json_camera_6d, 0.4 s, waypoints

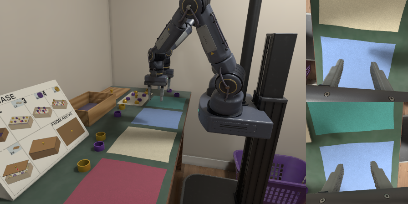R 67 -88 1249, -2 95 32, 97 10 -22, 51. L 14 -19 1045, -2 95 32, -97 -9 22, 51. Base. Camera 464, 2 -95 -32
{"right": {"position": [0.067, -0.088, 1.249], "rotation": [0.239, -0.305, 0.922, 0.971, 0.095, -0.220], "gripper": 0.051}, "left": {"position": [0.014, -0.019, 1.045], "rotation": [-0.235, 0.304, -0.923, -0.972, -0.089, 0.218], "gripper": 0.051}, "base": [0.000, 0.000, 0.000]}

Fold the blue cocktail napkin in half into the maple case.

{"right": {"position": [0.061, 0.045, 1.289], "rotation": [0.248, -0.305, 0.920, 0.969, 0.095, -0.229], "gripper": 0.051}, "left": {"position": [0.007, 0.113, 1.086], "rotation": [-0.242, 0.302, -0.922, -0.970, -0.088, 0.226], "gripper": 0.051}, "base": [0.000, 0.000, 0.000]}
